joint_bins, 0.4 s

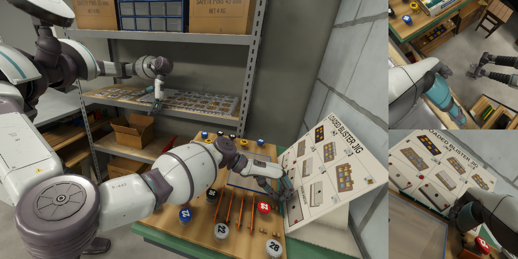R joints 95 42 -78 89 5 -67 85, 961 -262 876, 47 -17 -87, 81 -30 50, 0, tips 21 50 152, 33 68 154, 9 68 154. L joints 57 77 -22 130 105 -104 20, 383 348 984, -73 14 -67, -51 53 67, 119, tips 21 14 152, 30 -130 154, 6 -130 154. Torso joints 409. Base. Camera 645 -735 1352, 3 90 -44, 100 -2 4

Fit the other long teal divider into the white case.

132 126 131 122 149 129 115 0 126 110 134 130 137 131 129 137 132 128 128 128 128 128 128 128 255 128 128 128 128 128 128 128 128 128 128 128 128 128
